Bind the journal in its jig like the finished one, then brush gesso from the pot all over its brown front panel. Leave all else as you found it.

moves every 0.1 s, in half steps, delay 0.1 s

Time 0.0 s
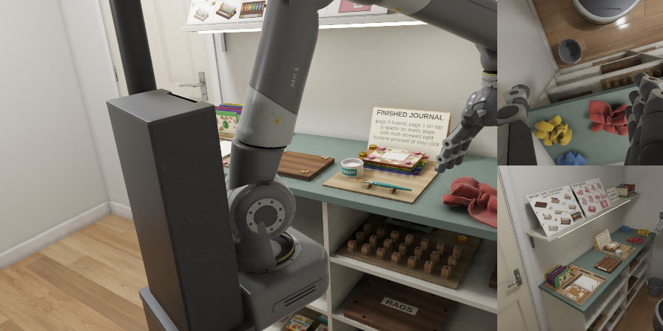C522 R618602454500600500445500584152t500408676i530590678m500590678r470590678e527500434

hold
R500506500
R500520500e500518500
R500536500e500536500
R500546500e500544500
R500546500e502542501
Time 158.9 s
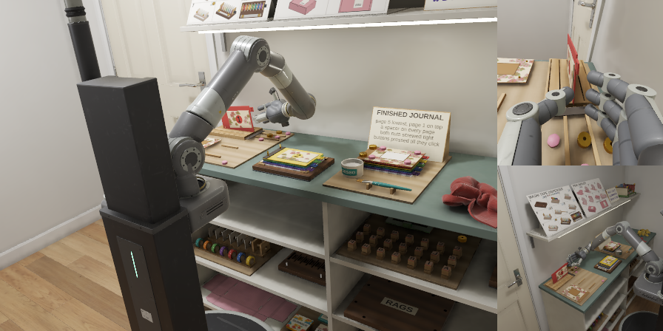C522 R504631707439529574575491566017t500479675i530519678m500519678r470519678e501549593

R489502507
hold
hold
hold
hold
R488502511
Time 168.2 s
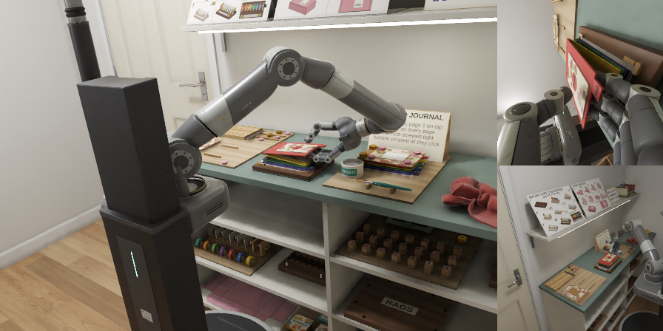C522 R548634607417540540534592479025t500476676i530523677m500524677r470522678e523555561

R500498500488500487500m500504501
R501498498489500488500i500501500m500502501
R506500494488500485500i500497499m500497500
R511500491487500483500i500495499m500495499
R517502489487500483500i500495499
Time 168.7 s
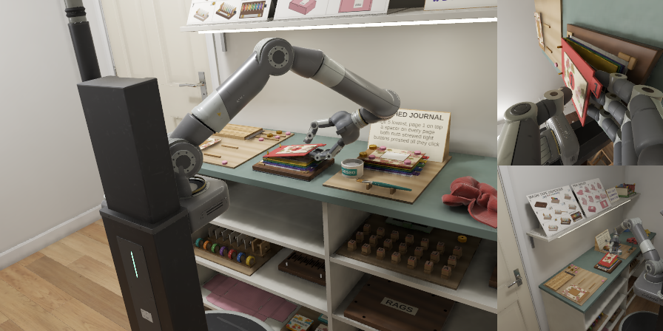C522 R548634607423554535545584469028t500476676i530528679m500527679r470522678e517548565

R520504484485500482500i500496500m500497500
R527504478484500480500
R529498476484500480500
R526482479485500482500
R517466487489500483500
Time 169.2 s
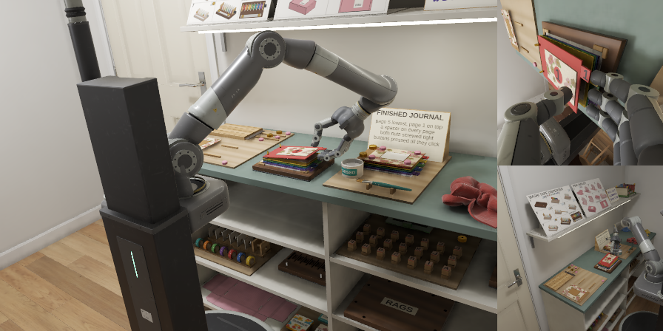C522 R555635602435571526559569458024t500476676i530523678m500522678r470522678e512544568

R497464497491502484500
R476474509493506483500
R452488523496510475500
R436498533498514470500
R441502528499514472500
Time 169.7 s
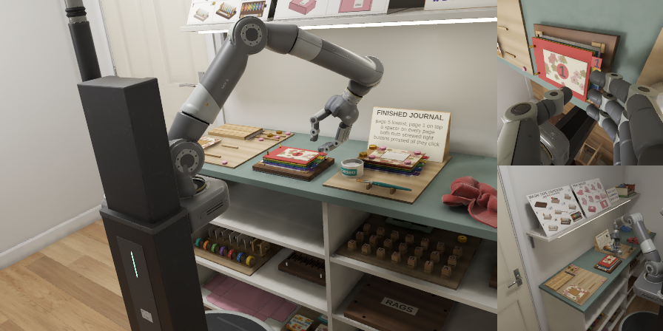C522 R552629602450583523568554450023t500476676i530523678m500522678r470522678e498531569

R459502520498512480500
R479502512499506489500
R490500505500502494500
R496500501
R498500499
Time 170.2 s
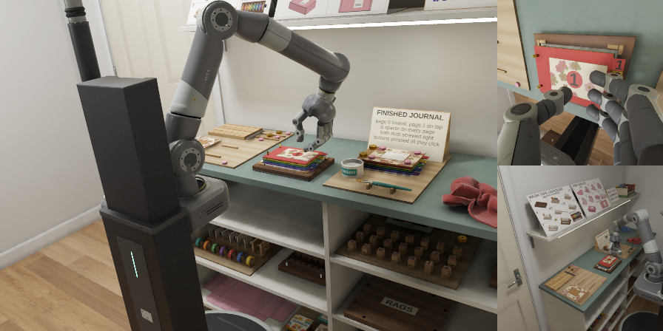C522 R542629607467591526571542444023t500476676i530522678m500522678r470522678e481521566

hold
hold
Rr500501501
Rt500490504i500515504m500510503r500515504
Rt500468508i500547505m500532506r500550504
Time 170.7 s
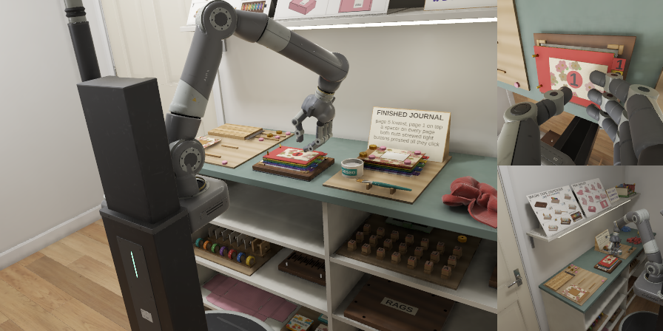C522 R542629607467591526571542444024t500475676i530523679m500522678r470523678e480521566

Rt500446504i500576493m500553503r500581491
Rt500447498i500580477m500555497r500581476
Rt500459493i500555475m500538494
Rt500476493m500518495
Ri500511491r500510492
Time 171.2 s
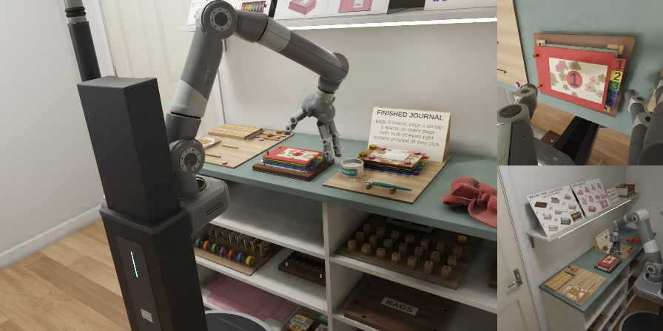C522 R542629607467591526571542444149t500415679i530617663m500587680r470618662e480521566

Rt500495498
R499498504500498500500t500502499m500497499
R492494518504488495500t500511499m500488499
R481490536508474490500
R472482556512458485500t500510499m500489499
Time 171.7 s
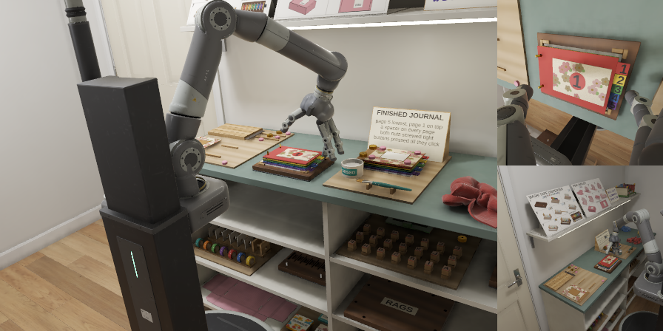C522 R541628610467591526576542450143t500415677i530624657m500581679r470624657e480521566

R467478571513446481500t500508500m500489500
R462476578514442479500t500508500m500488500
R460476577515442480500t500507500m500488500
R464482574515444482500t500507499m500488500
R467490571512446483500t500507499m500488500
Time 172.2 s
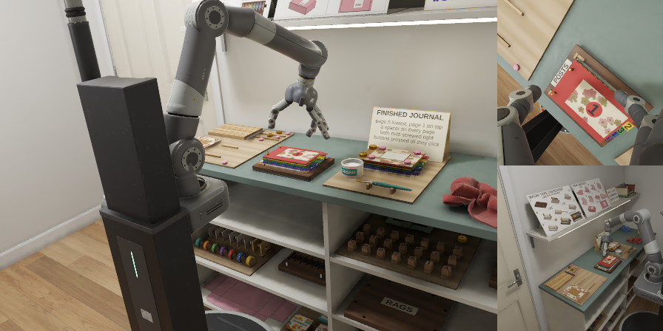C522 R531622630471593522596529501113t500427676i530624657m500564678r470624657e474519567

R468500569512448483500t500508500m500488500
R466506567512448483500t500509500m500488499
R467514565512448485500t500509500m500488494
R468522567512446485500t500510500m500493496
R467530571510442484500t500510500m500495494
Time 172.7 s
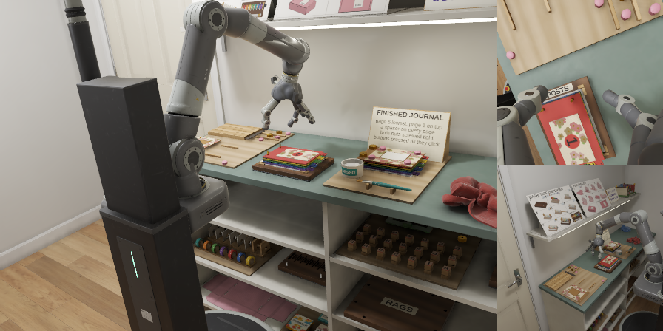C522 R522624649476595518585511552082t500439676i530624657m500544674r470624657e473520572

R462536574510440482500t500510500
R462538578512438483500t500509499
R463538576510436484500t500511492
R465536577510438484500t500507499i500498502m500489497r500498502
R460534577510438484500t500503497i500501500m500500499r500501500
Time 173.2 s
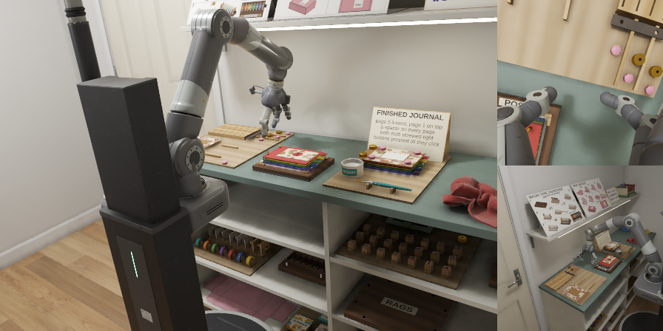C522 R511634670481597514539495592064t500454672i530624657m500541670r470624657e476526583

R460528577508436484500t500505499i500500501m500495499r500499501
R462524580507436486500t500514496i500495504m500486496r500496504
R462516580506436487500t500501497i500499500m500502500r500500499
R460510579506436487500t500497497i500502498m500508502r500503497
R460504584506436487500
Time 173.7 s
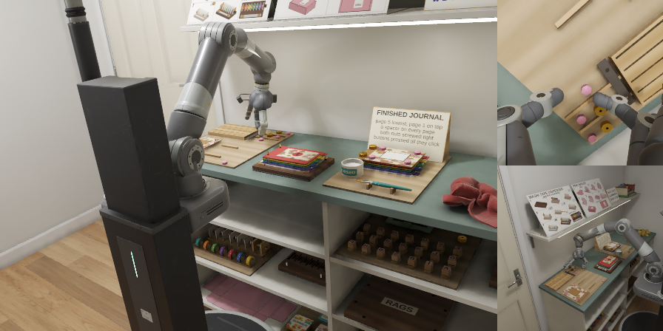C522 R501641692486599510476487596047t500462669i530622659m500532668r470622659e478536597

R460502584506436487500
R463500576504442489500
R466500567503450491500m500501500
R477500549502462494500
R485500531501474496500
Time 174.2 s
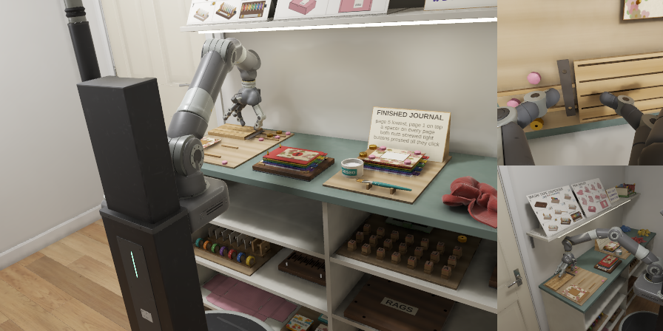C522 R490641712491599507428489569060t500457668i530625657m500540670r470625657e476550612

R492498518501486498500
R495500509503494499500
hold
R502498501
hold
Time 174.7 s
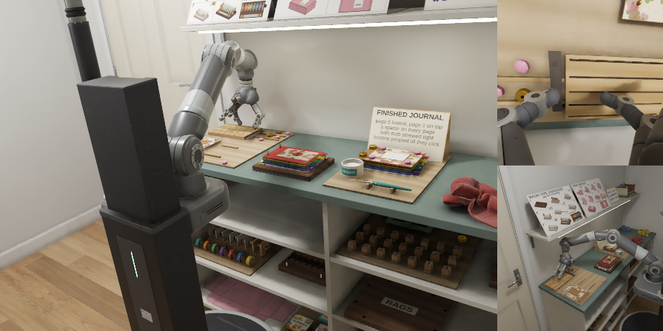C522 R489641716492599507421489561060t500457668i530625657m500541670r470625657e474555616

hold
R498518499
R496534501
R497534503
R497518501
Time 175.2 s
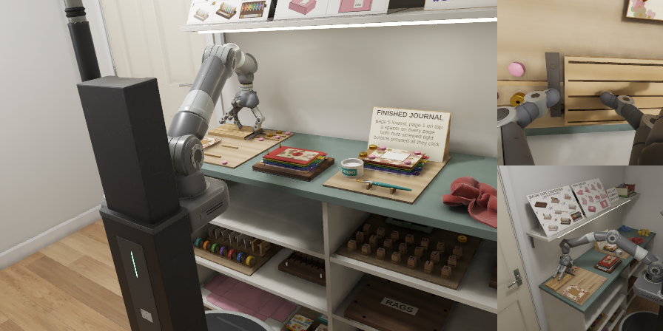C522 R488646716492599507421490561060t500457668i530625657m500541670r470625657e475556617

R500508500500500500500
R500506500
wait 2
Rt500499500
R502504501
R508504501
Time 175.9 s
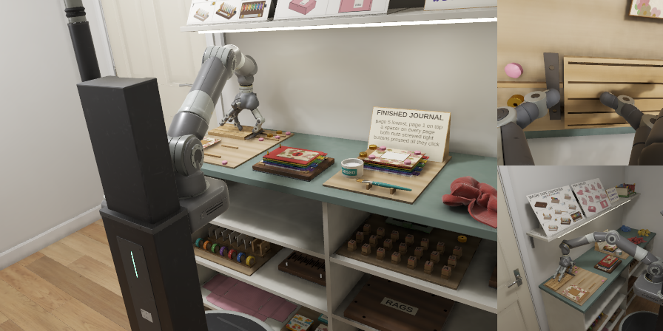C522 R488647716492600506421490561060t500458667i530625657m500541670r470625657e475557618

R516504503t500498501
R520504503
R520504503
R520504503
R520504503
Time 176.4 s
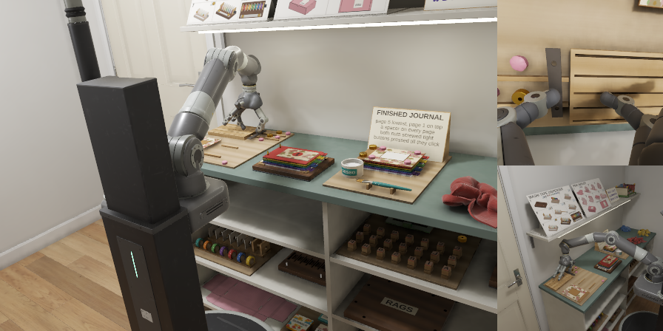C522 R492647717492599506421490561060t500458667i530625657m500541670r470625657e476559618

R522504503t500497501
R522504503
R522504503
R520504503
R520504503
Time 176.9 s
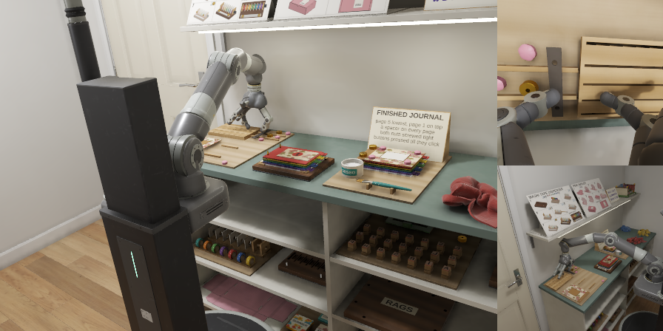C522 R498647718492599506421490561060t500458667i530625657m500541670r470625657e478562620

R518504502t500496502
R512504502
R506500500
R503490499
R501484498
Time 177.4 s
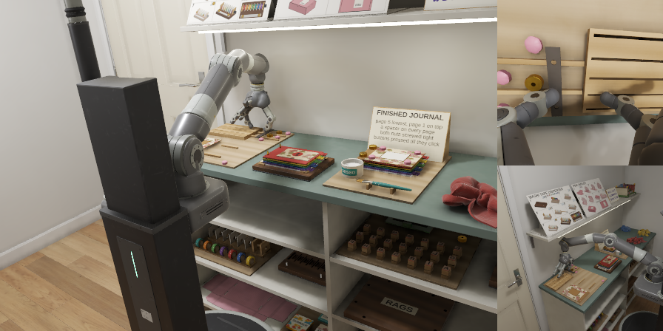C522 R500647719492600506421490561062t500456668i530625657m500541670r470625657e479564620

R500486500t500500499
Rt500502499
hold
Rt500502499
R503500499t500504496m500494491
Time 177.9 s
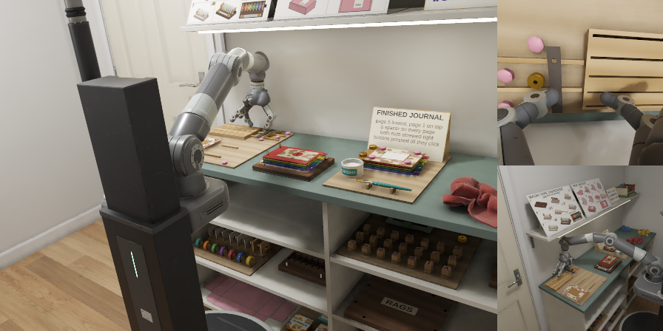C522 R501645719492599507421490561062t500456668i530625657m500541670r470625657e479563620

R515500494t500513490m500488490
R527498490m500489493
R534498486500498500500m500490498
R535498485m500494499
R529498489t500502500m500494500
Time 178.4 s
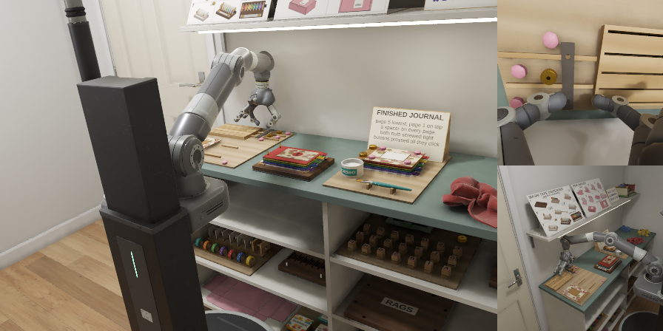C522 R507645716492599507421490560035t500469658i530625657m500527660r470625657e481563619

R520498492t500503501m500495500
R510500495t500504501
R505500498m500499500
Rt500507498i500497503m500493496r500497503
Rt500504500i500501500m500500499r500500501
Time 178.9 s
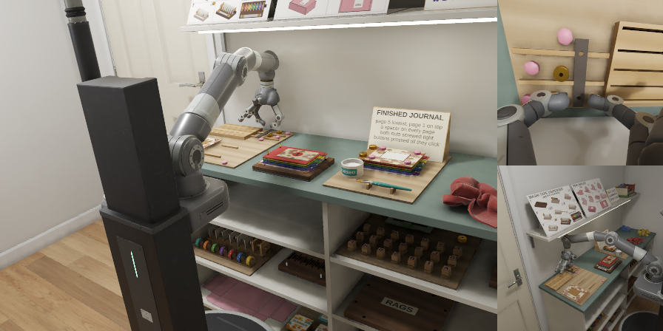C522 R511644715492599507421490560025t500473658i530625657m500521660r470625657e483564618

Rt500504498i500498502m500493497r500497502
Rt500499501i500499500m500503502r500499500
R499506502t500501501i500501499r500502498
R497524501i500504496r500505496
R497538503i500503497
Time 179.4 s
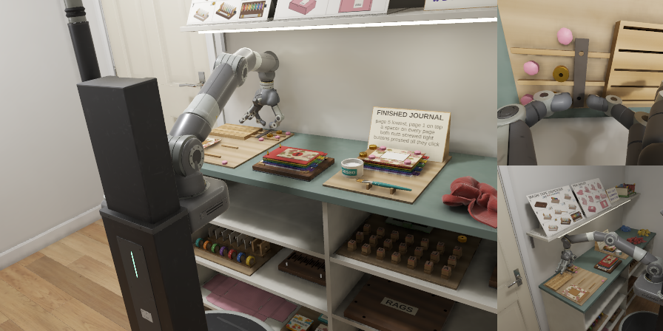C522 R510646715492599507421490560020t500476658i530621660m500520660r470620661e483564618

R497536501i500504496r500504496
R497524501
R498510499r500501499
hold
Rt500499501
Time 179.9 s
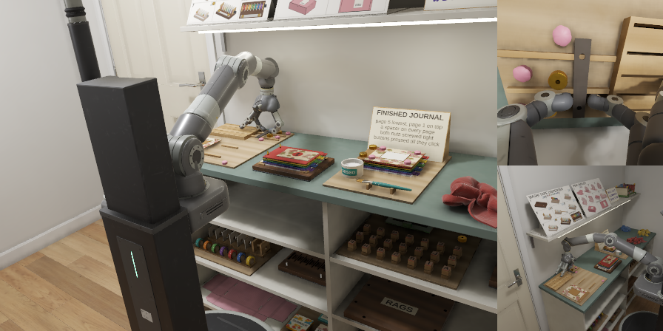C522 R510652715492599506421490560020t500478657i530621660m500521660r470625657e484566619

hold
Rt500504501i500504497m500495500
hold
Rm500495500
Rt500503501m500495500
Rt500499500m500498499r500499501
Rt500501499i500495504m500495497r500495504
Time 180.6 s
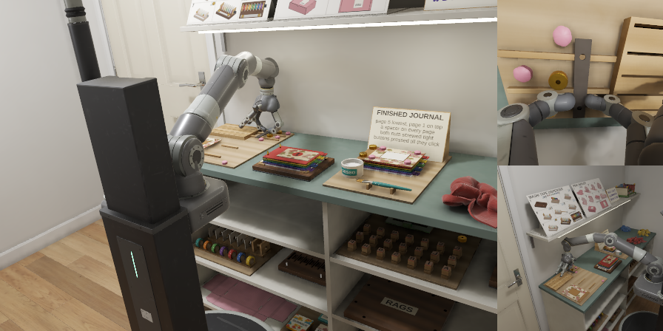C522 R510652715492600506421490560013t500481658i530624657m500517661r470625657e484566619

Ri500493506r500493506
Rt500503499i500493506m500494497r500493506
Ri500492506r500492506
Ri500492506r500492506
Ri500492506r500492506
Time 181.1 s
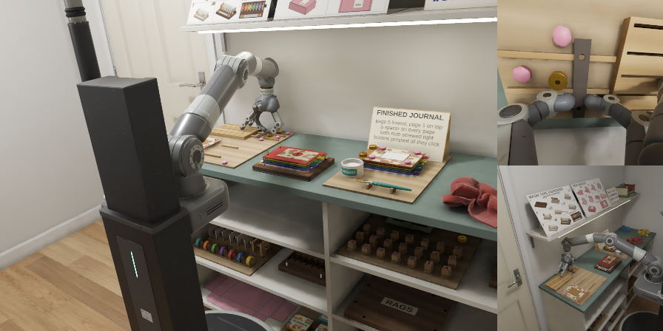C522 R510652715492599506421490560013t500480657i530616664m500516660r470617664e484566619

R499502502i500492505r500492505
R500494500
R503486499
R503476497i500493504r500493504
R501466492i500493504r500493504
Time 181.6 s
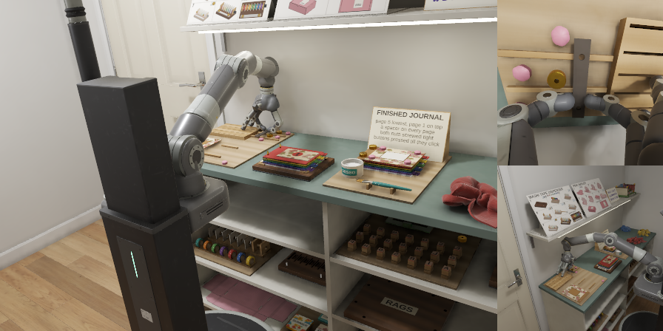C522 R510650715492599507421489560012t500480658i530608669m500516660r470608670e484565618

R500458477
R502454456499500497500
R506454432497502497500
R509458414
R508464403496500499500
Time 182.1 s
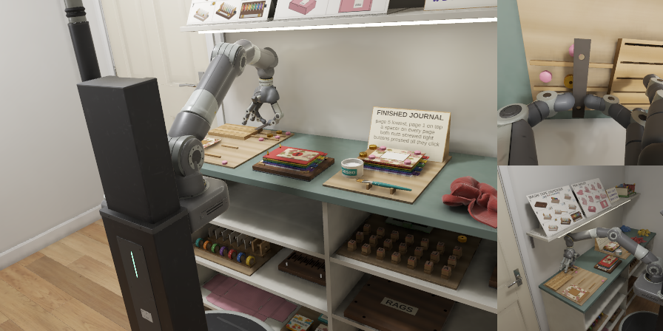C522 R511639706493600506421491561012t500480658i530601673m500516660r470601673e483552610

R508470397497500497500
R508480393497500497500
R508488384494500498500
R511496383494500498500
R509502382494500498500
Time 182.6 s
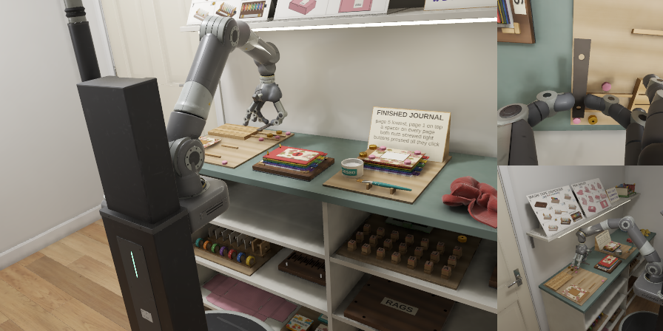C522 R513632676496600504421495561012t500480658i530601673m500516660r470601673e479530588

R510508381494502498500
R511512383497502497500
R509516393497500497500
R507516412496500499500
R505514436
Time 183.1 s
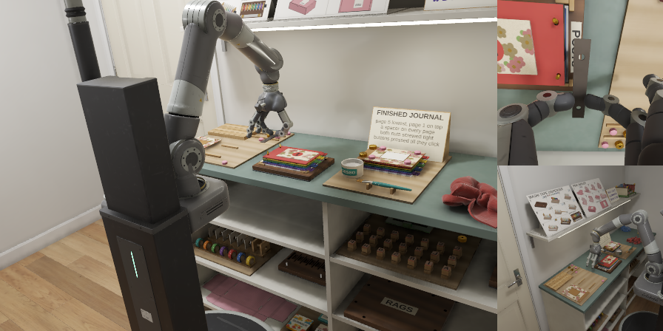C522 R516635644499600502421498562012t500480658i530601673m500516660r470601673e471519569

R503508461496500499500
R503504480
R501504490
hold
hold
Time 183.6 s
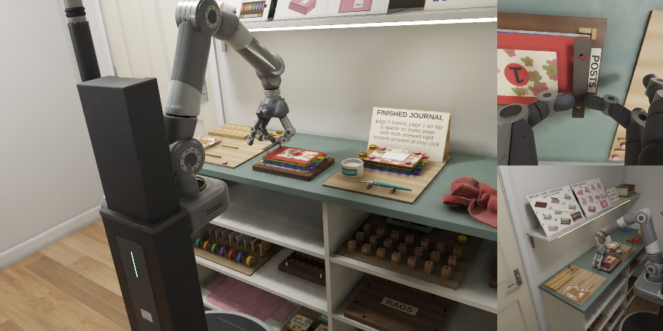C522 R517637634500600500421500562012t500480658i530601673m500516660r470601673e469516564

hold
R498506499
R498512499503500499500
R498514499
R500514500
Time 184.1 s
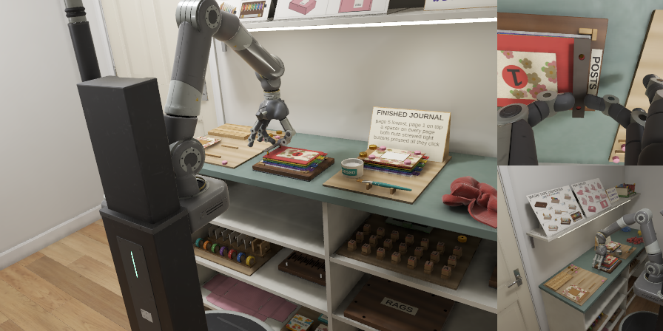C522 R517639634501600501421500562012t500480658i530601673m500516660r470601673e469517564

R500516500
R500518500
R500512500
hold
hold
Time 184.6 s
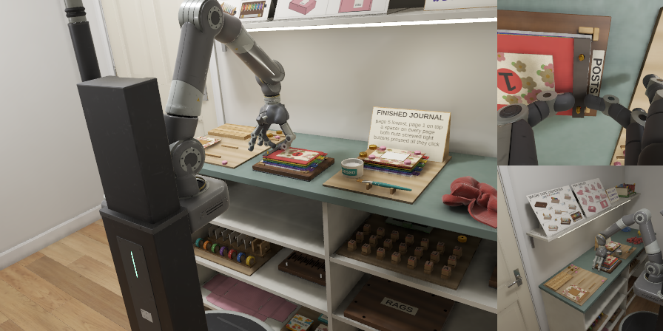C522 R517643634501600501421500562012t500480658i530601673m500516660r470601673e470517566

Rt500503499i500499500m500497499
Rt500501500m500499500
Rt500499500i500501500m500501500
Rt500497500i500501500m500502500
Rt500496500m500504500
Rt500495500i500510494m500507500r500511494
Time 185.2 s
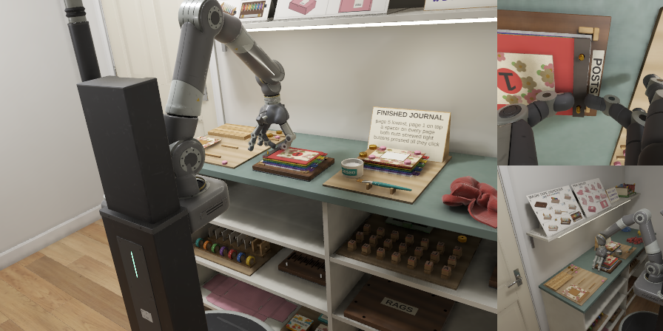C522 R517643634501600501421500562015t500479658i530601673m500517661r470601673e470517566

Ri500516490r500516490
Ri500516489r500516489
Ri500513490r500512491
Ri500508493r500509493
R500496500i500505495
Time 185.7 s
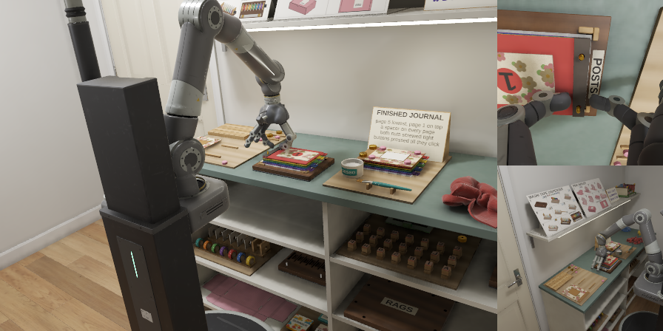C522 R517643634501600501421500562025t500475658i530620661m500523661r470621661e470517566

R500482500i500503497r500502498
R500468500r500501499
R500462500497500501500r500502498
R501464498
R500478500
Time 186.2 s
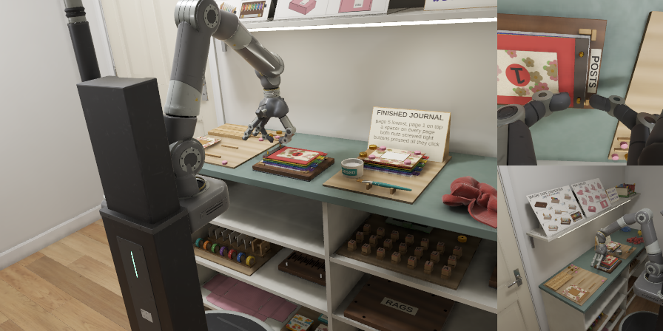C522 R517636634500600500421500561026t500474658i530624657m500523661r470622659e468516564

hold
hold
hold
hold
Rt500493508i500496504m500508507r500498501
Rt500475518i500485512m500528517r500487509
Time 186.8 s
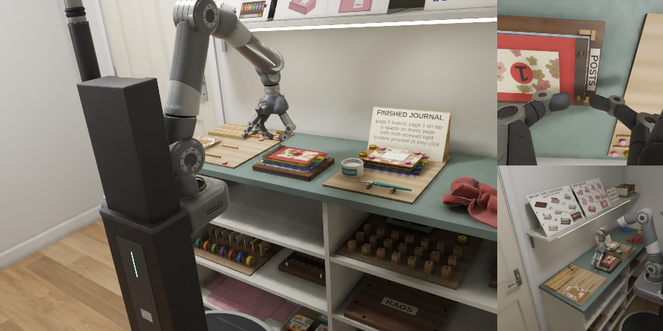C522 R517634634500600500421500562026t500474658i530624657m500524661r470622659e467516563

Rt500451520i500474518m500551518r500482513
Rt500446511i500472517m500556509r500478513
Rt500461502i500480510r500487506
Rt500477496m500518497r500495501
Rt500489496
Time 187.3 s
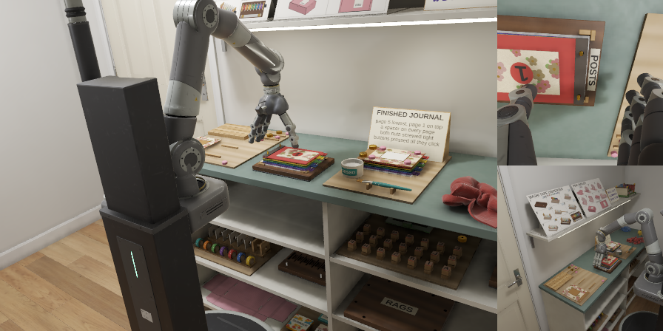C522 R517634634500600500421500562149t500416679i530593677m500588679r470591680e467516563

Rt500494498r500503497
R497498503t500501499i500495500m500496499r500495499
R480496516t500502501i500498501m500499500r500496501
R455492531t500505502i500498501m500498501r500496502
R430488548t500499500i500499500m500499500r500499500
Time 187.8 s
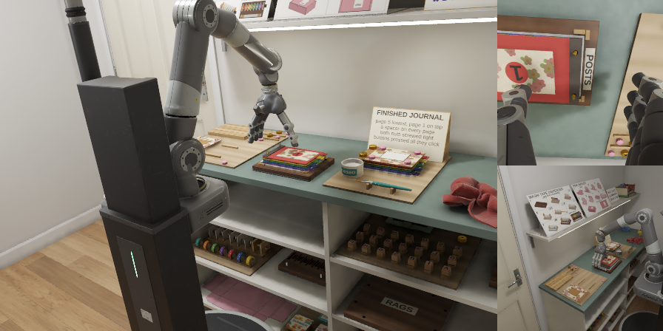C522 R514633636500600500421500562152t500411676i530588678m500588678r470589678e467516563

R413484563t500503501i500497501m500497501r500497501
R404484568499500502500t500504501m500497500r500497500
R401488572
R399492571t500499498i500500499m500500499r500499499
R399492571t500498499i500501499m500501500r500501500
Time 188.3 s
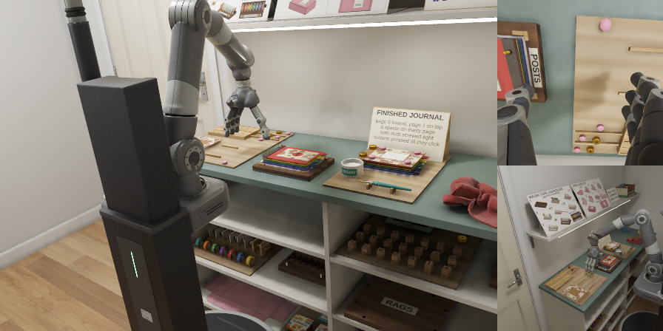C522 R488630654500600500421500562146t500415678i530585679m500584679r470585679e463516569

R399496571502500501500t500497498i500501498m500501499r500501499
R401500572i500500499
R401506572
R401508572
R399512571
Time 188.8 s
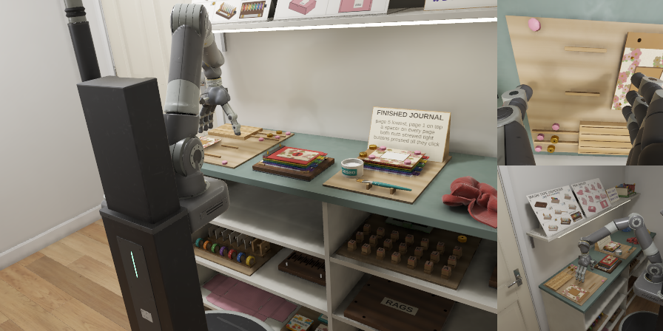C522 R460630674500600500421500562150t500412676i530585678m500585678r470586678e460521581

R402518570
R410520564
R421520557
R443514542
R464510525
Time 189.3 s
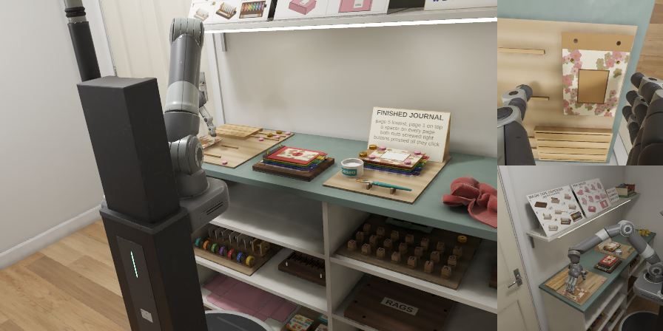C522 R435635691500600499421500562150t500412676i530585678m500585678r470586678e454531599

R481504512
R491500507
hold
hold
hold
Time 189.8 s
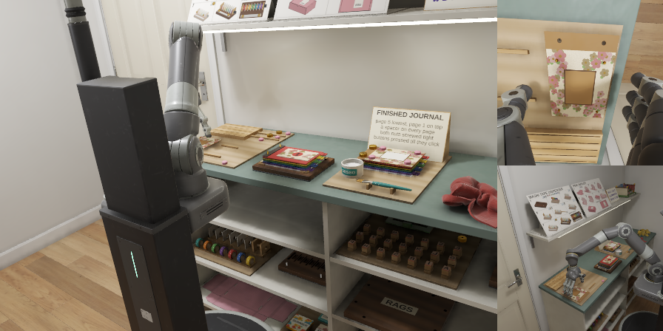C522 R431636694500600500421500562150t500412676i530585678m500585678r470586678e452533603

R500522500
R500544500
R500554500
R500546500502500501500
R501536498
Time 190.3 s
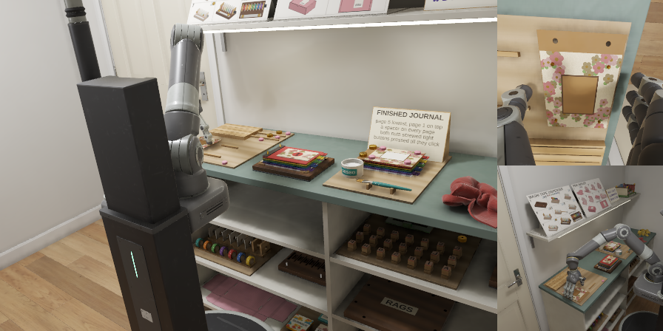C522 R431645694500600500421500562150t500412676i530585678m500585678r470586678e452536606

R500526500
R500512500
hold
hold
hold
Rt500505500i500495500m500495500r500495500
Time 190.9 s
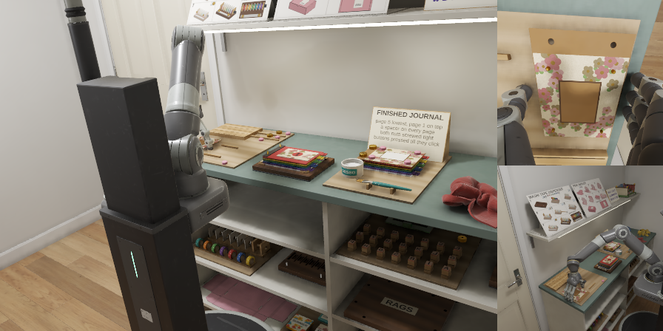C522 R431649694499600501421499562150t500412676i530585678m500585678r470586678e453537607

Rt500513500i500488500m500487500r500487500
Ri500488500m500487500r500488500
Rt500509500i500488500m500488500r500488500
Rt500501500i500488500m500499500r500488500
Rt500499502i500500501m500499501r500500501
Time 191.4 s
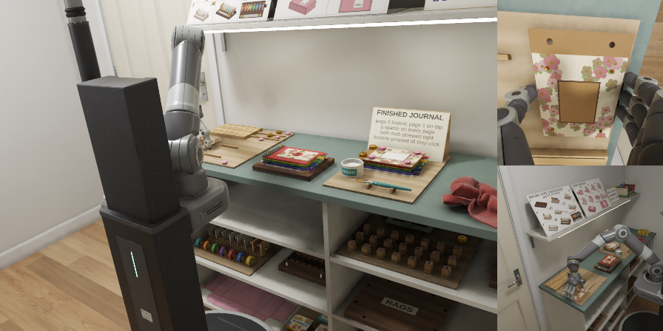C522 R431649694500600501421499562128t500420675i530572678m500572678r470572678e453537607

Rt500506503i500501501m500497501r500501501
Rt500512504i500500501m500495501r500500501
Rt500509503i500496501r500496501
Rt500511501i500492500m500492500r500492500
hold
hold
